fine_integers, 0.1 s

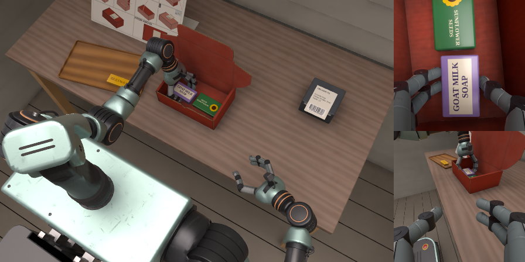R 376 -163 920, 32 87 -38, 94 -35 0, 49, tips 0 -34 145, 12 33 147, -12 33 147. L 564 187 803, 1 -31 -95, -99 15 -6, 51, tips 0 36 146, 12 -34 147, -12 -32 147. Base. Camera 15 -281 2030, 32 26 -91, 52 -85 -6
37634,-16350,92045,-17902,-12460,-12085,4942,0,-3376,14518,1152,3264,14658,-1151,3287,14661,56413,18731,80318,18945,-22255,3675,5110,0,3565,14552,1152,-3359,14652,-1152,-3151,14654,0,0,0

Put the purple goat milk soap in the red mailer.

37627,-16350,92048,-17908,-12464,-12079,4950,0,-3406,14523,1152,3301,14663,-1151,3267,14670,56439,18765,80424,18945,-22252,3670,5571,0,3865,14552,1151,-3659,14652,-1151,-3451,14654,-2,12,6
